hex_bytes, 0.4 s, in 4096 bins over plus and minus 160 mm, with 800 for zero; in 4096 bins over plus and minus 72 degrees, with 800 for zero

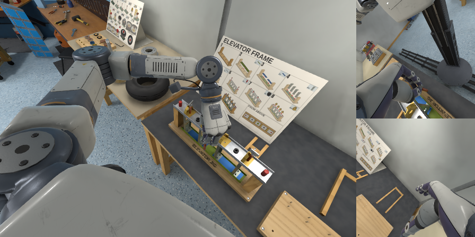R 580 145 -54, 0 100 0, 56 0 83, 96, tips 15 -12 123, 21 106 124, 4 106 125, -13 107 122, -28 104 102. L 95 453 269, 0 100 1, -25 -1 97, 0, tips 15 -39 124, 24 -54 126, 6 -53 125, -10 -43 56, -22 -42 51. Base. Camera 701, 0 79 62, 100 0 0

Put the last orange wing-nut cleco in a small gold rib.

80080080080080080000080080080080080080080080080080080080080080080045E82A62C7F2805966FFF800800800800800800800800800800800800800800800800800800
